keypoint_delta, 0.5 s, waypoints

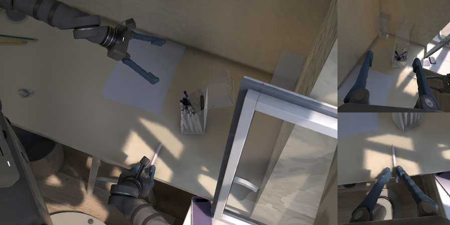R -74 1781 652, 24 74 62, 93 0 -36, 18. L -36 1506 907, 81 57 -12, -14 0 -99, 124. Camera 1805, 0 90 44, 100 0 0

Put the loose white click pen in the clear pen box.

R500509499508500498491500504
